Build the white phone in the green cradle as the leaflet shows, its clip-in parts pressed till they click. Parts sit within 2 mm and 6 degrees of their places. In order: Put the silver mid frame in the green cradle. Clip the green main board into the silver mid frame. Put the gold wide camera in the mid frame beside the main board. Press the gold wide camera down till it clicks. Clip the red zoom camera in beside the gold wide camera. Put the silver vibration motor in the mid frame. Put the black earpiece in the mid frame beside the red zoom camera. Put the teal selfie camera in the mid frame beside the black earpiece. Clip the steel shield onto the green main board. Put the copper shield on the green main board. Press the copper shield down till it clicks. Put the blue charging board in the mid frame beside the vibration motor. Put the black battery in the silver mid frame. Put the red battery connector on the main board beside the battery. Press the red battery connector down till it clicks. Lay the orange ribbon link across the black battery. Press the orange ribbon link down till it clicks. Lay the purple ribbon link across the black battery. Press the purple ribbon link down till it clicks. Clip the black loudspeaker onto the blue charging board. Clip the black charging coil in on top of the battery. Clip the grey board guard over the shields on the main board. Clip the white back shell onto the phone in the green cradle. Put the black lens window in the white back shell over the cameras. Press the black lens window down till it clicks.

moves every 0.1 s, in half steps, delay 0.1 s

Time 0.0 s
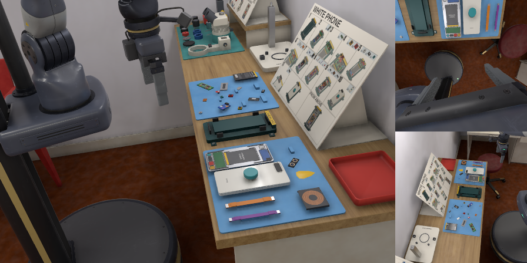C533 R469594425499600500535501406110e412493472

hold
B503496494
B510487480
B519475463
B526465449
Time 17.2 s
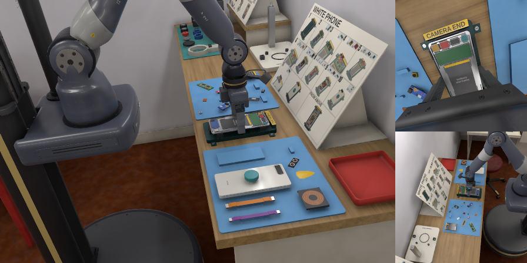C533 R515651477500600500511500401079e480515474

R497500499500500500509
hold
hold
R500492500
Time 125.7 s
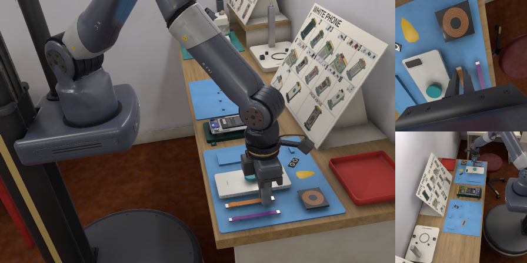C533 R522653398500600500511500401011e478527427

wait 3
R498488501
R498476501
R498462508
R498454521
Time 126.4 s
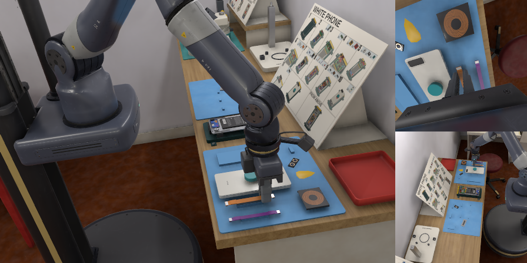C533 R522651398500600500511500401011e477525427

R497456553
R499466586
R497482609
R496492617
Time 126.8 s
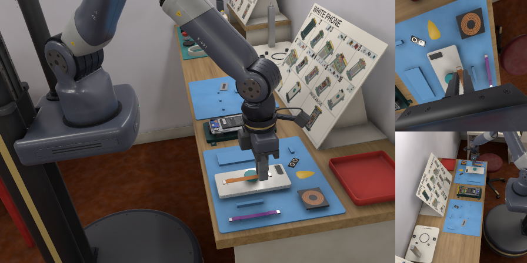C533 R522642409500600500511500401011e474518435

R495498620
R496500624
R496500622
R496500622
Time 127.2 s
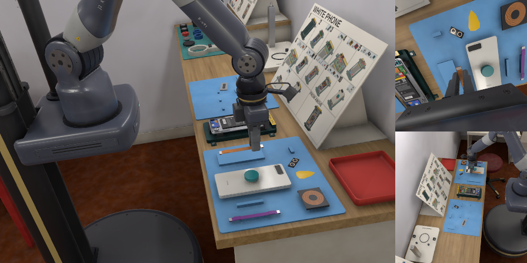C533 R521641435500600499511499401011e475512450

R498498620
R498498620
R497502612503500501500
R496506600
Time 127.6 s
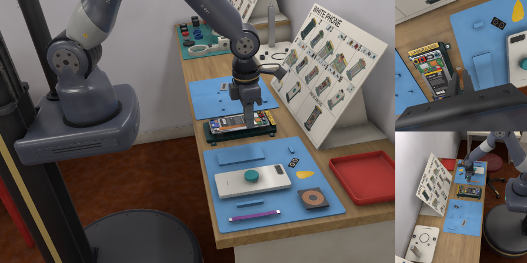C533 R521641462500600499511499401011e475511465

R497512584
R499516562
R499518537
R500516514
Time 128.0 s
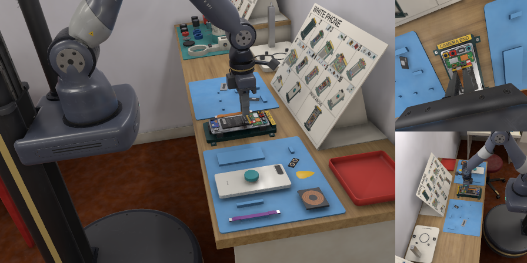C533 R520643479500600499511499401011e476512475

R498512501
R499506498
hold
hold
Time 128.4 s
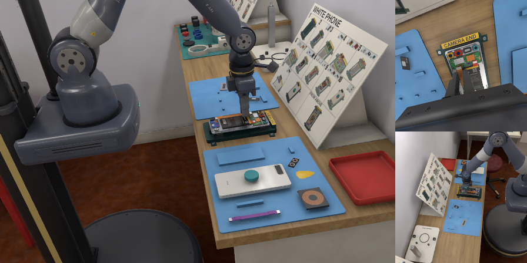C533 R520646482500600500511500401011e478514476

hold
hold
hold
R498500497
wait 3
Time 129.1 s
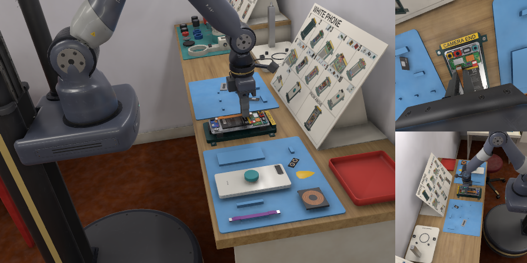C533 R520646482500600500511500401011e478514476

hold
R500502500
R500506500
R499506498
R497504499
hold
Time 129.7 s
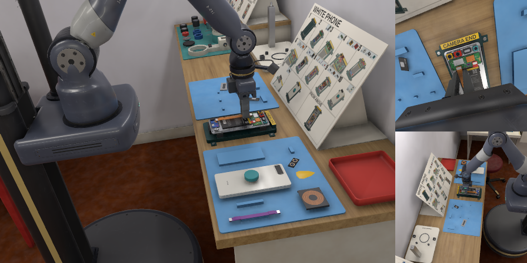C533 R520647482500600500511500401011e479515476

hold
hold
R499498498500500500503
hold
R494496499
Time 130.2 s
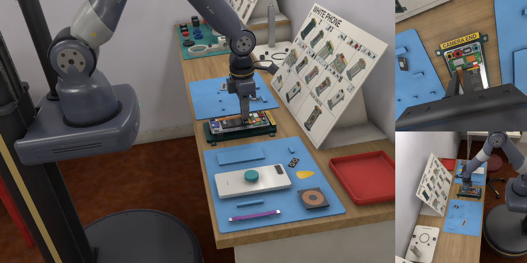C533 R520648482500600500511500401011e479515476

R486490497
R472490495
R455494495
R455498495
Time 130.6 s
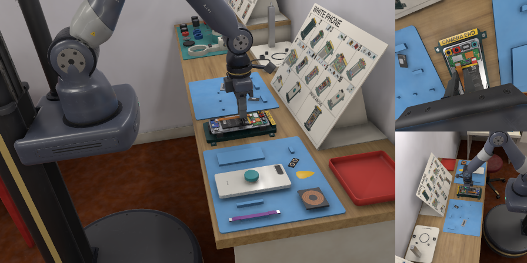C533 R518646482500600500511500401014e477513476

R476498497
hold
hold
R499500498500500500486
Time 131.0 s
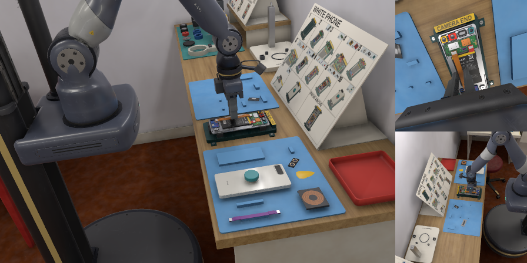C533 R512646481500600500511500401014e475511476

hold
hold
hold
R500502500
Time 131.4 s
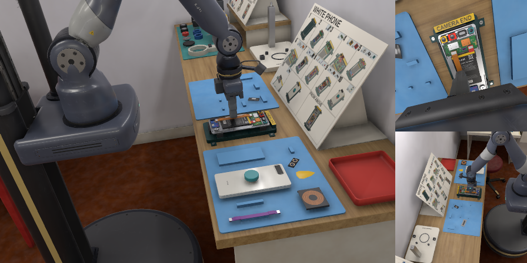C533 R512646481500600500511500401000e475511476

R500504500
R499508498
R499510498
R497510499
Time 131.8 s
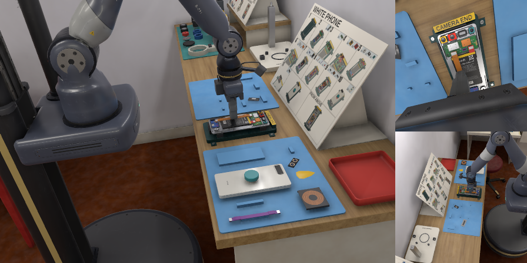C533 R512647481500600500511500401000e476512476

R497512499
R497512499
hold
R497510499
R497504499
R497500499
